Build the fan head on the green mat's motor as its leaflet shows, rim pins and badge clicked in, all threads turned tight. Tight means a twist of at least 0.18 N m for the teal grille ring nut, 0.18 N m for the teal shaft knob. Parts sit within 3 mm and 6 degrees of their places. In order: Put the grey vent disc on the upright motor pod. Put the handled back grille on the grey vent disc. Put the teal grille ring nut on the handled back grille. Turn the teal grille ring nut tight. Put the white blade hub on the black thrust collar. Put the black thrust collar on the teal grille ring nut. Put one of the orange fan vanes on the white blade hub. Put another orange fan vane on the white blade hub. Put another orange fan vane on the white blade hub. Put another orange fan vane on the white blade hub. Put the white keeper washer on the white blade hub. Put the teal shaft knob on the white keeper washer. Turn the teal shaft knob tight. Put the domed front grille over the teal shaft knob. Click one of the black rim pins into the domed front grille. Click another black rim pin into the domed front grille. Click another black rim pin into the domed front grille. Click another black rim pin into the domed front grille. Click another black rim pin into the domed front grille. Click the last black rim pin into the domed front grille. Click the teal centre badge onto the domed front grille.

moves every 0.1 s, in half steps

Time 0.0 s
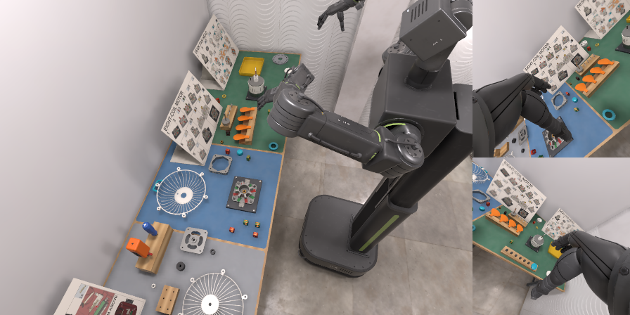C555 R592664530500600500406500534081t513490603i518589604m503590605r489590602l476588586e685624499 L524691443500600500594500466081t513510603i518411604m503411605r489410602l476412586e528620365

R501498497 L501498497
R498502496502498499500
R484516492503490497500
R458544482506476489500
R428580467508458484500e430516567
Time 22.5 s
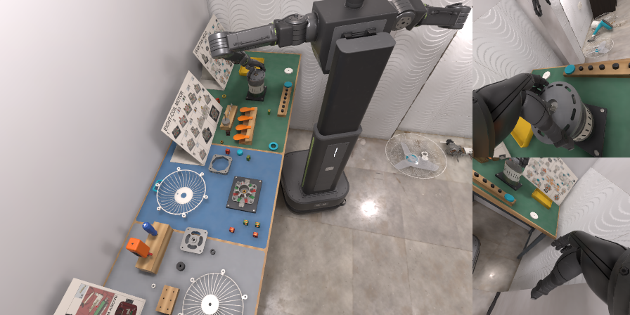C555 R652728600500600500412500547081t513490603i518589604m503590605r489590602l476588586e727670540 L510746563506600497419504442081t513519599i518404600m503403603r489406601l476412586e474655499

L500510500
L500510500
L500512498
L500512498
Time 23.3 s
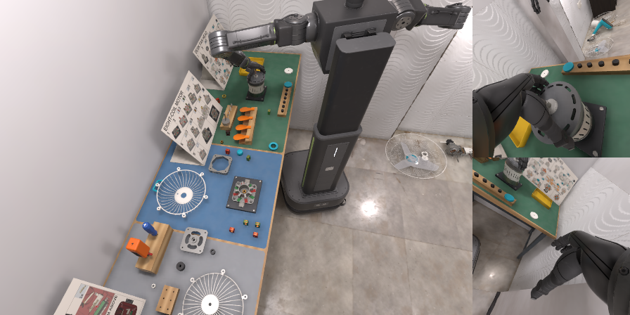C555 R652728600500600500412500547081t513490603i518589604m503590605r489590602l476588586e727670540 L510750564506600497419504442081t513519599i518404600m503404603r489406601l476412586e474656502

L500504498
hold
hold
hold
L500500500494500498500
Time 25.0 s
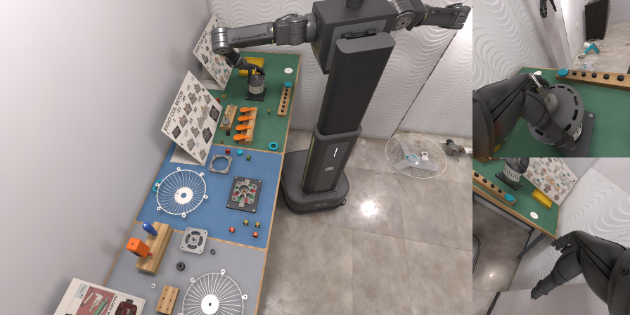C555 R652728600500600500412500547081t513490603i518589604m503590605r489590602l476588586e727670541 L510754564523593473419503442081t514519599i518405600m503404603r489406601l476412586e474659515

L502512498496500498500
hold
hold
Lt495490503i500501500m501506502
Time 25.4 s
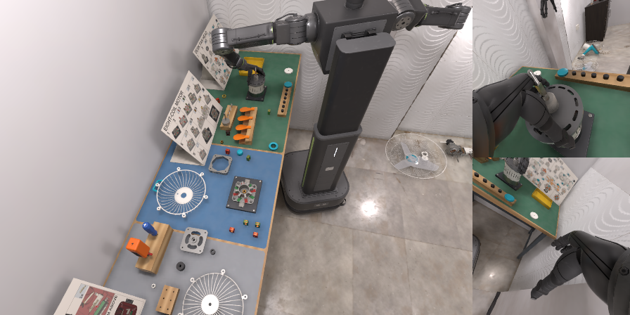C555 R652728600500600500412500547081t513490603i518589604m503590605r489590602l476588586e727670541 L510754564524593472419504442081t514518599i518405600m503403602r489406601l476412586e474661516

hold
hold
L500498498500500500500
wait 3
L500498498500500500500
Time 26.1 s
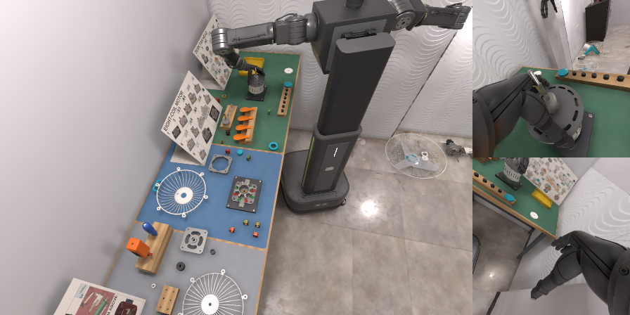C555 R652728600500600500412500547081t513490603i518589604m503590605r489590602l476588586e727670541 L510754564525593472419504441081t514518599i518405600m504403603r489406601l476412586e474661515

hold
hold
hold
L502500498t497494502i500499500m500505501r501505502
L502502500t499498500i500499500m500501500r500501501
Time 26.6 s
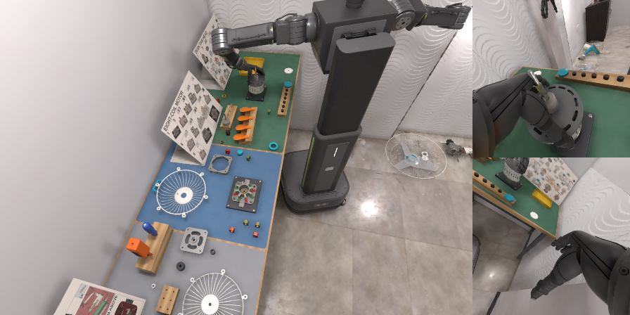C555 R652728600500600500412500547081t513490603i518589604m503590605r489590602l476588586e727670540 L510754564525593472419504441081t514518600i518405600m504403603r489406600l476412586e474661515

L502506500498502502500t500501500m500499500r500499500
Lt500501499i500499499m500499499r500499499l500498499
Lt498502499i500498499m500498499r500498498l500497498
Lt499502498i500498498m500497498r500498498l500497498
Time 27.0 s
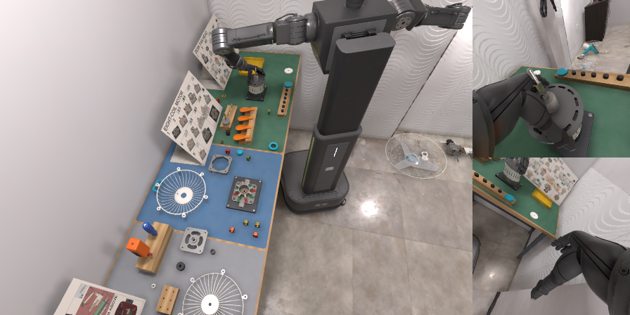C555 R652728600500600500412500547081t513490603i518589604m503590605r489590602l476588586e727670541 L510755564524593471419503442081t514520598i519403599m504401602r489404600l476411585e474661516

Lt503506495i500493494m500492494r500493495l500492494
Lt499507494i499491493m500492493r500490493l499489490
Lt497505495i499493495m500495494r500493494
Lt497501498i499498499r500495496
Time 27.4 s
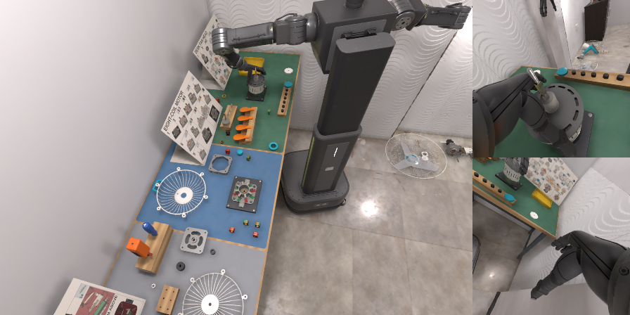C555 R652728600500600500412500547081t513490603i518589604m503590605r489590602l476588586e727670540 L510755564524593471419503442081t514527593i518395593m504394595r489395593l476402578e474661516

Lt499500500m500500499
Lm500501500l499497497
hold
Ll499497497
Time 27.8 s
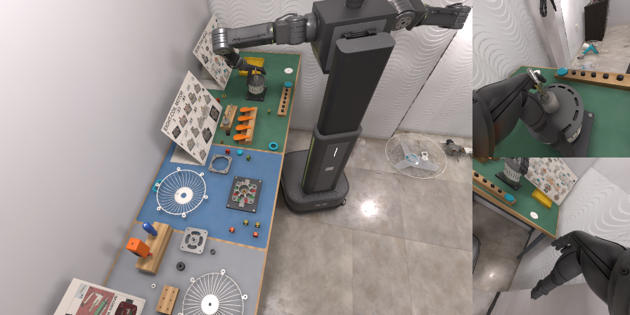C555 R652728600500600500412500547081t513490603i518589604m503590605r489590602l476588586e727670540 L510755564524593471419503442081t513527593i518395594m504394594r489393592l476399575e474661516

hold
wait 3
L502494498
L502482498
L500466498
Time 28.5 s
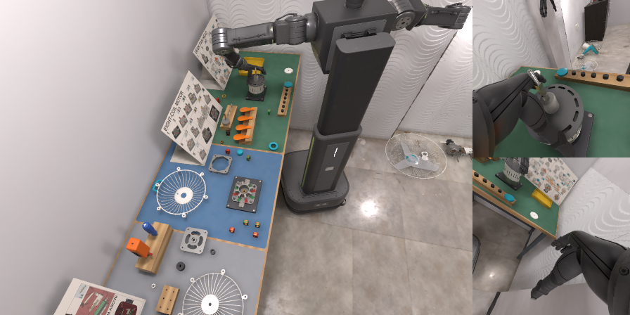C555 R652728600500600500412500547081t513490603i518589604m503590605r489590602l476588586e727670540 L510755564524593471419503442081t513527593i518395594m504394594r489393592l475398574e474661516

L500446496502500502500
L502430496508500505500
L502412496517500511500
L504400494525500516500
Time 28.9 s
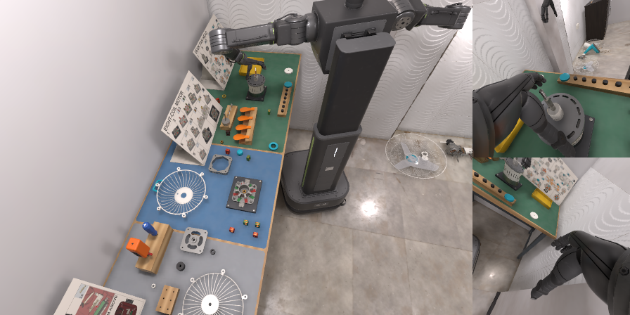C555 R652728600500600499412500547081t513490603i518589604m503590605r489590602l476588586e727670540 L510743564521595475419503442081t513527593i518395594m504394594r489393592l475398574e473656507

L505392492530498521500
L505392492532498521500
L504410494527498518500
L502436496519500514500
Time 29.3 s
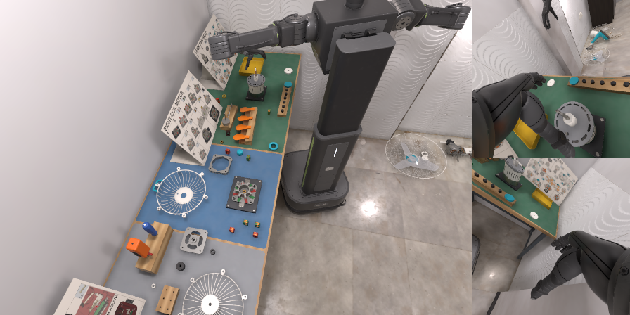C555 R652728600500600500412500547081t513490603i518589604m503590605r489590602l476588586e727670541 L510728563510599491419503442081t513527593i518395594m504394594r489393592l475398574e476651490

L502464498
hold
L500496498502500500500
hold
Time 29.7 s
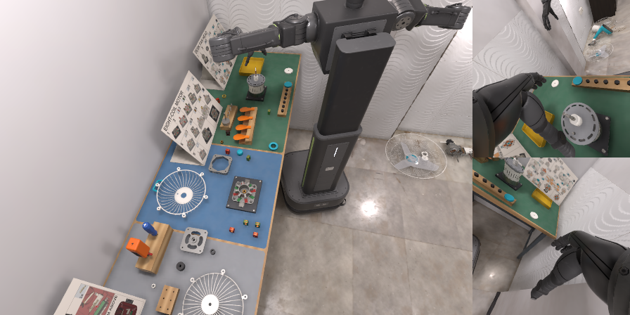C555 R652728600500600499412500547081t513490603i518589604m503590605r489590602l476588586e727670541 L510722564506600497419503442081t513527593i518395594m504394594r489393592l475398574e476650486

hold
hold
hold
B499500501
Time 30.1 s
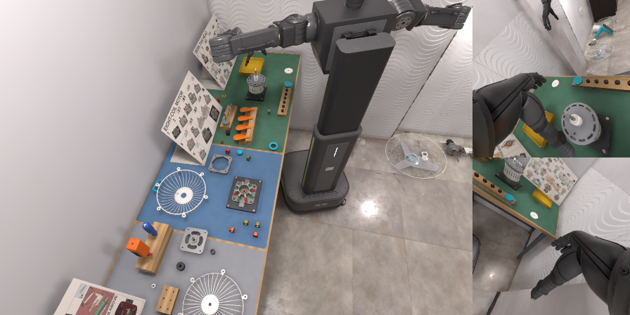C555 R652728600500600500412500547081t513490603i518589604m503590605r489590602l476588586e727670541 L510722563506600497419503442081t513527593i518395594m504394594r489393592l475398574e477650486

B495501508
B487502520
B478504534
B469505547
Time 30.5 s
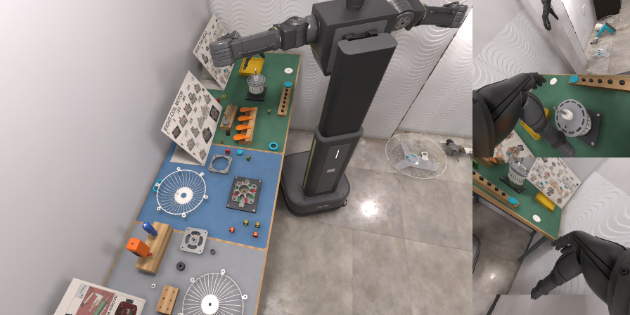C555 R647729598500600499409500542081t513490603i518589604m503590605r489590602l476588586e724670542 L507722554506600497422503437081t513527593i518395594m504394594r489393592l475398574e477650473

B462505557
B457505565
B454506571
B452506575
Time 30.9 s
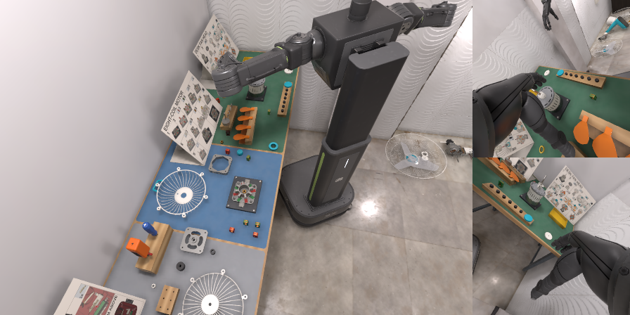C555 R627728585500600500403500524081t513490603i518589604m503590605r489590602l476588586e714670546 L498722515506600499435503424081t513527593i518395594m504394594r489393592l475398574e485650431

B451506575
B453506573
B456505568
B461505561
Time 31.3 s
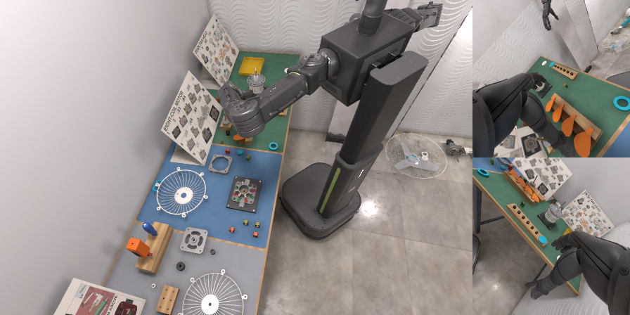C555 R608728567500600500400500502081t513490603i518589604m503590605r489590602l476588586e701670548 L498722471507600501454504411081t513527593i518395594m504394594r489393592l475398574e503650387

B467505551
B475504539
B483502525
B492501512
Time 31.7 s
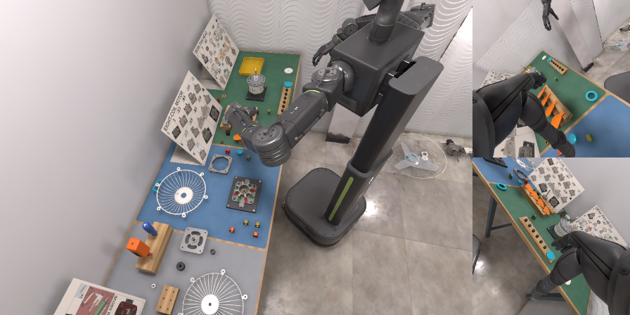C555 R600728555500600500400500490081t513490603i518589604m503590605r489590602l476588586e695670548 L502722446506600502465504406081t513527593i518395594m504394594r489393592l475398574e517650364

B496503503
B495509499
B489517499
B483524500
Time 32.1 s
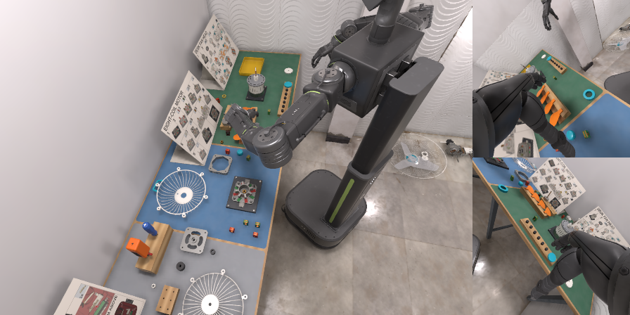C555 R599729553500600499401500490081t513490603i518589604m503590605r489590602l476588586e693670544 L501722443506600500465503406081t513527593i518395594m504394594r489393592l475398574e516650358

B478531501
B474537501
B470542500
B467547500
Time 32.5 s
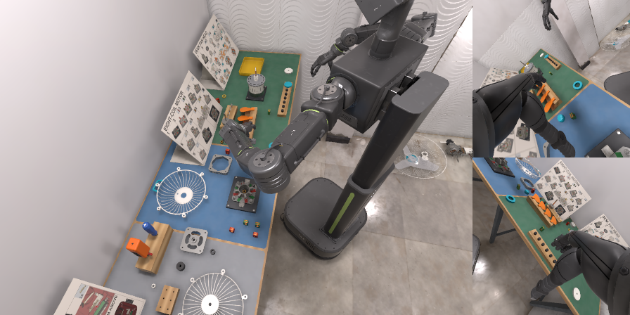C555 R594728532500600500401500489081t513490603i518589604m503590605r489590602l476588586e689670525 L497722423506600501465503406081t513527593i518395594m504394594r489393592l475398574e513650340

B464551500
B462554501
B460556501
B459557501
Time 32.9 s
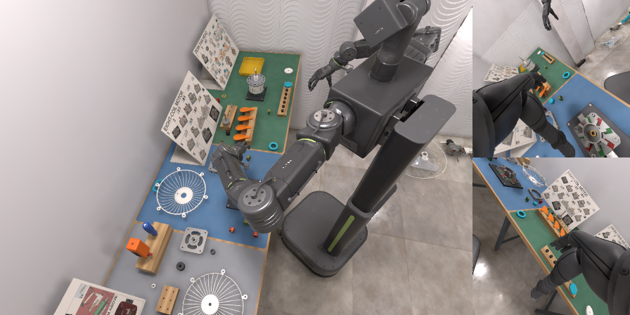C555 R588728509500600500401500489081t513490603i518589604m503590605r489590602l476588586e682670498 L491722399506600501466503406081t513527593i518395594m504394594r489393592l475398574e506650312

B459557500
B460556500
B462554501
B464551501
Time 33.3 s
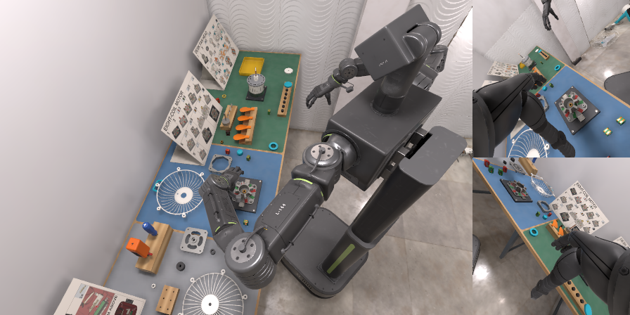C555 R580728476500600500401500489081t513490603i518589604m503590605r489590602l476588586e675670469 L484722366506600501466503406081t513527593i518395594m504394594r489393592l475398574e499650283

B467547500
B471542500
B475536501
B478530501
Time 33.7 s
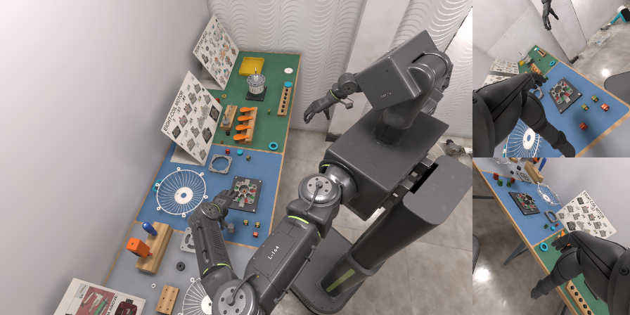C555 R575728453500600500401500489081t513490603i518589604m503590605r489590602l476588586e670670447 L478722343506600501466504406081t513527593i518395594m504394594r489393592l475398574e494650261

B483523500
B489516500
B494509500
B500504503
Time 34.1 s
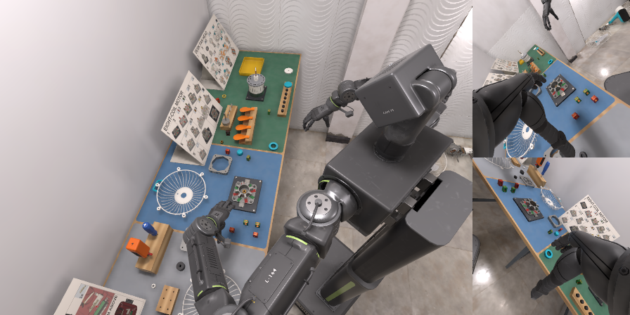C555 R573728444500600500401500489081t513490603i518589604m503590605r489590602l476588586e668670438 L476722334506600501466504406081t513527593i518395594m504394594r489393592l475398574e492650252

B508502512
B517505525
B526509538
B533512550
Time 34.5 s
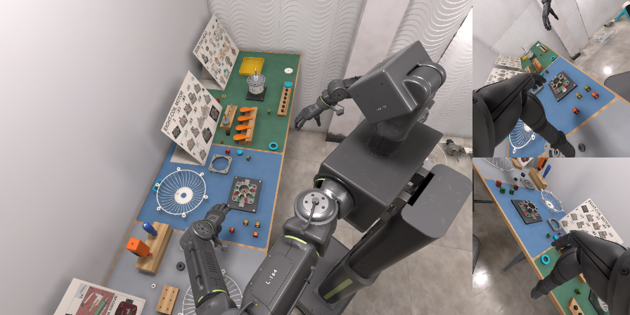C555 R560728447500600500402500482081t513490603i518589604m503590605r489590602l476588586e654670447 L472721330506600502472503404081t513527593i518395594m504394594r489393592l475398574e492650249

B539514560
B544516568
B547518573
B549519575
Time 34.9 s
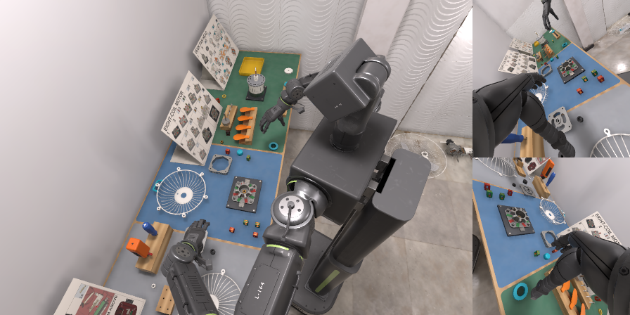C555 R520728447500600500407500463081t513490603i518589604m503590605r489590602l476588586e613670465 L456722315506600503492503400081t513527593i518395594m504394594r489393592l475398574e493650239

B549519575
B547518572
B544517567
B539515560
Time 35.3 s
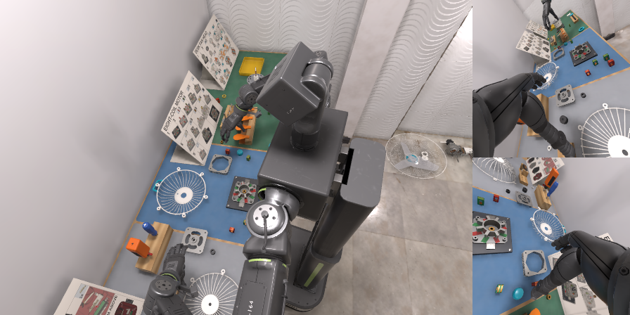C555 R477728438501600500417500444081t513490603i518589604m503590605r489590602l476588586e564670476 L443722296505600504514503401081t513527593i518395594m504394594r489393592l475398574e496650229

B533512551
B525509540
B517506527
B509503513
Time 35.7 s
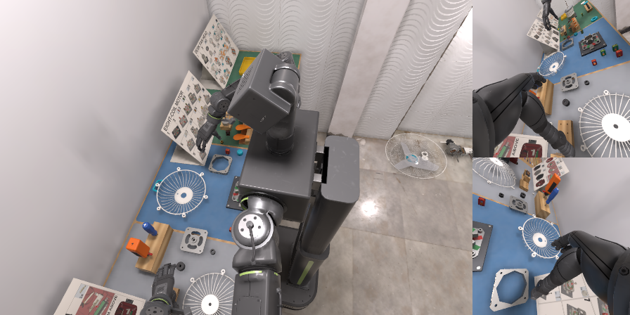C555 R454728428501600500425501434081t513490603i518589604m503590605r489590602l476588586e536670477 L438722283505600505526503403081t513527593i518395594m504394594r489393592l475398574e499650224

hold
hold
hold
hold
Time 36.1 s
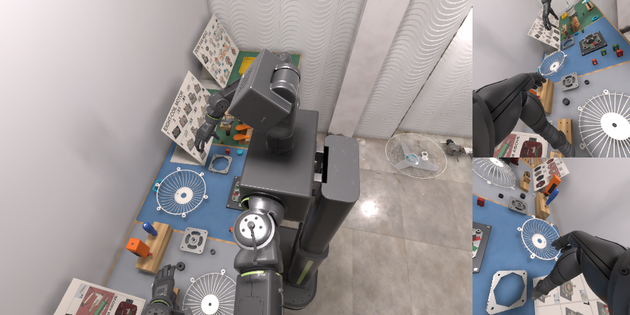C555 R454728428500600500425500434081t513490603i518589604m503590605r489590602l476588586e534670477 L438721282504600505526503404081t513527593i518395594m504394594r489393592l475398574e499650224

hold
hold
hold
hold
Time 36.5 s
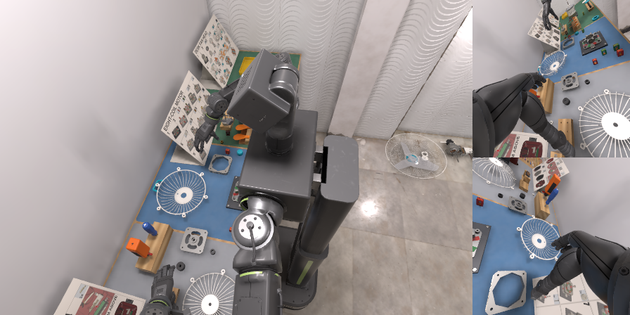C555 R453728428501600500425500434081t513490603i518589604m503590605r489590602l476588586e534670477 L438722282505600505526503404081t513527593i518395594m504394594r489393592l475398574e499650224

hold
hold
hold
Lt500499501
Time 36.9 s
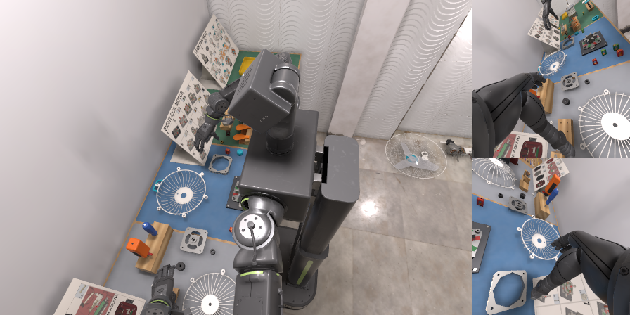C555 R453728428500600500425500434081t513490603i518589604m503590605r489590602l476588586e534670477 L438722282505600505526503404081t513527593i518395594m504394594r489393592l475398574e499650224

Lt500497503i499502503m500509503r500504502
Lt501493506i497508507m500539502r500523506l501511509
Lt502489508i496513509m501561484r501561494l504542514
Lt500487508i496514508m501555470r502566471l507565496
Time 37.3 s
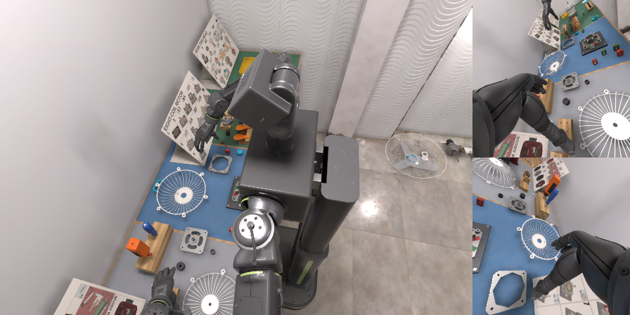C555 R453728428500600500425500434081t513490603i518589604m503590605r489590602l476588586e534670477 L438722282504600505526503404081t513521598i515401599m502431596r489419598l476411584e499650224

Lm504532468r502547462l505556471
Lm502510483l504530463
Lt500497501m500504492r501503486l501507475
Lm500502496r501501494
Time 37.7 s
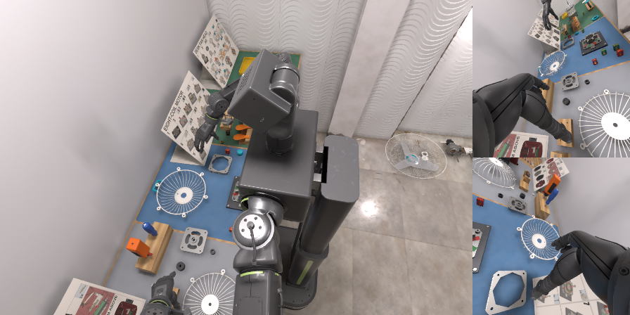C555 R453728428500600500425500434081t513490603i518589604m503590605r489590602l476588586e534670477 L438722282505600505526503404063t513511603i513411604m505462566r491466560l482467553e499650224

Lm500501497
Lr500500498
hold
Ll501499500
Rm500498500
Ri498500500m500484499r500491501l500498501
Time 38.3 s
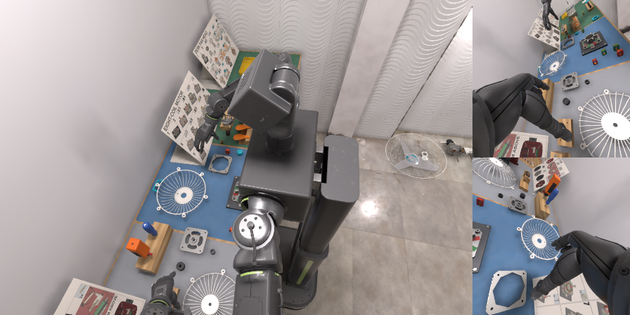C555 R453728428500600500425500434081t513490603i518589604m503589605r489590602l476588586e534670477 L438722282505600505526503404061t513510603i513411604m505463563r492466556l482467550e499650224

Ri496500500m500463488r500464495l502480506
Ri496500500m501453468r502446473l505455497
Ri497500500m502463463r502455456l506448474
Rm502483472l504465460
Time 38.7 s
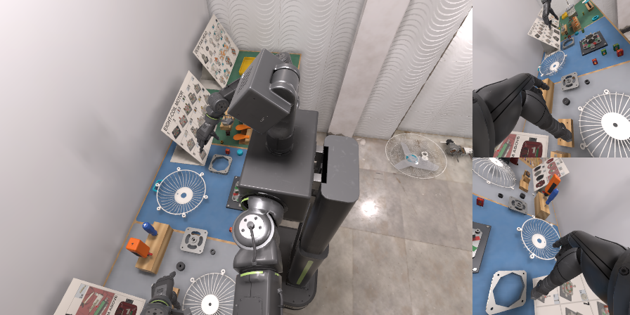C555 R453728428500600500425500434062t513490603i513589604m505539573r491534570l481536575e534670477 L438722282505600505526503404061t513510603i513411604m505463563r492466556l482467550e499650224

hold
Rm500498494l500499486
Rm500500496r500500498l501500498
Rr500500498l501500498
